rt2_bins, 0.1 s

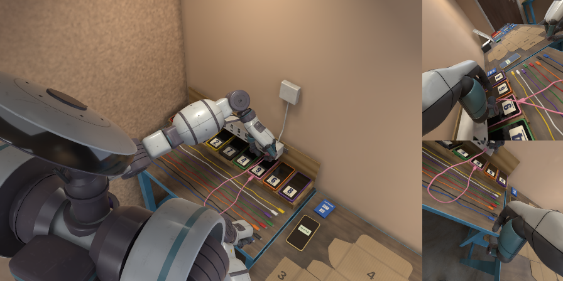R 340 -194 52, -12 0 -99, 87 -48 -11, 5, tips 24 40 133, 26 76 135, 9 54 93. L 706 -162 128, 0 -16 -99, 27 95 -15, 7, tips 23 -38 133, 26 -77 135, 9 -54 92. Base. Camera -199 -361 1177, 62 29 -72, 41 -91 -1

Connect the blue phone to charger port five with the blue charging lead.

0 128 128 128 128 128 128 244 128 128 128 128 128 128 128 128 128 120 131 128 122 124 139 243 128 128 128 128 128 128 128 128 128 128 128 128
